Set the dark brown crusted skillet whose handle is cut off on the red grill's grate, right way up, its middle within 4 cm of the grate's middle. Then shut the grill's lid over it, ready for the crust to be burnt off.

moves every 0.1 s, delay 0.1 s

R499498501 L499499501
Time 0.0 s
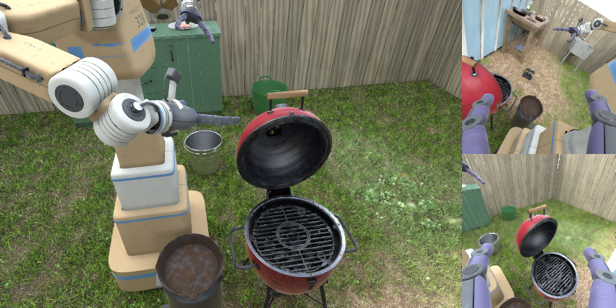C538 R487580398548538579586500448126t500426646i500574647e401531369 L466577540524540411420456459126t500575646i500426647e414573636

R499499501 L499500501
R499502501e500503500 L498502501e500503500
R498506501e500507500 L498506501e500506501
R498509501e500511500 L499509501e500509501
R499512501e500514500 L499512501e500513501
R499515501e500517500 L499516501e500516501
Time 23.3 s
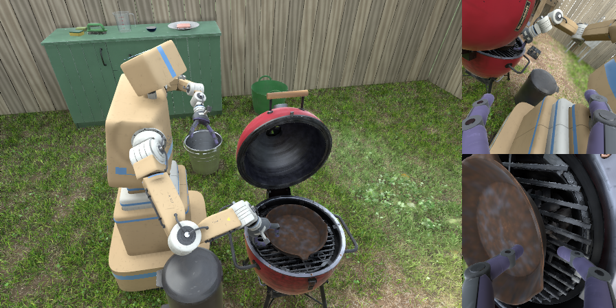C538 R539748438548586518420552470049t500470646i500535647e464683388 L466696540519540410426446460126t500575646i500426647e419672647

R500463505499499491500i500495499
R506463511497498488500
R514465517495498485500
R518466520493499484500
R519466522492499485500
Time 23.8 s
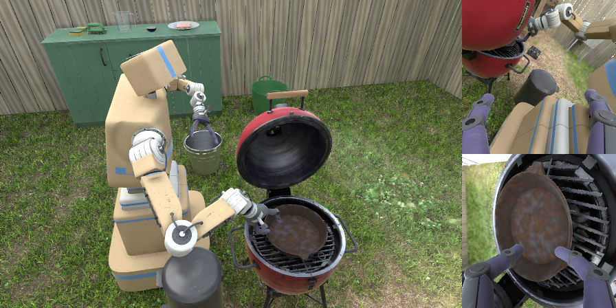C538 R541732441561577517430563467045t500470646i500531646e463679385 L466696541519540410426446460126t500575646i500426647e419672647

R518463523492498485500
R517459523492498485500
R515458522492498485500
R515455522491498485500
R513453520492497486500
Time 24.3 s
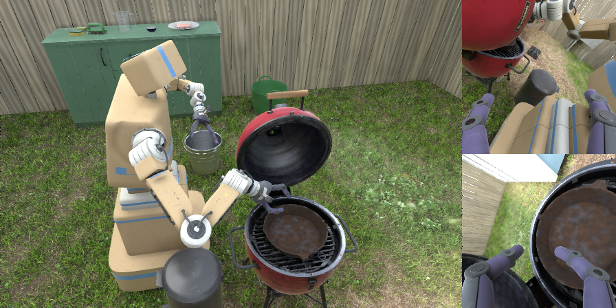C538 R552710454582556509454575453044t500470646i500531646e473682395 L466696541519540410426446460126t500575646i500426647e419672647

R511452519493497487500
R509451517493497487500
R508451516492497487500
R507450516492496487500
R505449515493496487500
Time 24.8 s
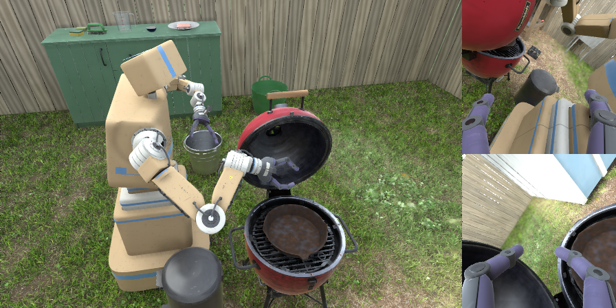C538 R559684464593535507476576440044t500470646i500531646e484680406 L466696541519540410426446460126t500575646i500426647e419672647

R503449514493496486500e513467495
R502450514493496487500e512459491
R500449514492496487500e511458496
R497450515492496487500e511460500
R495451516492497487500e510469506
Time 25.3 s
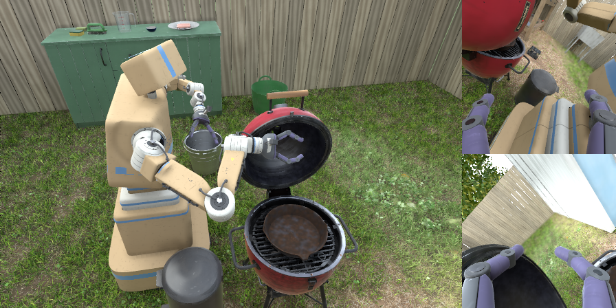C538 R562657472599512511499570428044t500470646i500531646e492663406 L466696541519540410426446460126t500575646i500426647e419671647

R492449518492498487500e511480514
R487451521492499488500e513496525
R482454522491500489500e513509533
R478457523491502489500e513510540
R474461524491504489500e511504543
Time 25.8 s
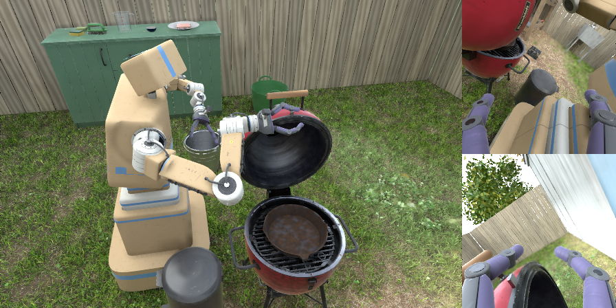C538 R558631483599491514516555418044t500470646i500531646e498658417 L466696541519540410426446460126t500575646i500426647e419671647

R469466526490505489500
R466471528489506489500
R467480530488507490500
R469490534487507491500
R481504531489506493500
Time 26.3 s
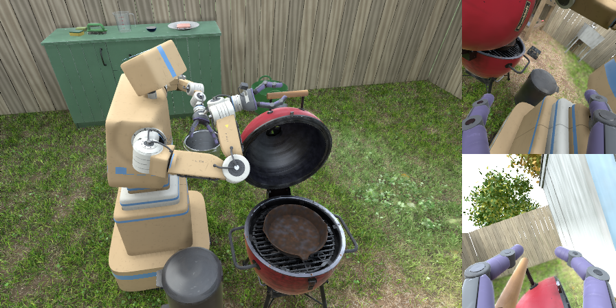C538 R544615496597476509517537408044t500470646i500531646e503657442 L466696541519540410426446460126t500575646i500426647e419672647

R499518526492505496500
R512524518495503498500e501485505
R518522510
R517516504
R513512503
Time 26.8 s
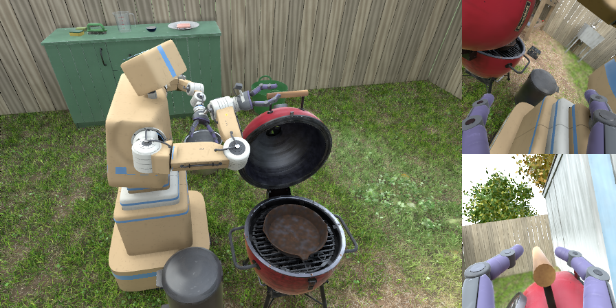C538 R542622511594468504511520403044t500470646i500531646e503650451 L466696541519540410426446460126t500575646i500426647e419672647

R507506502
hold
hold
hold
hold
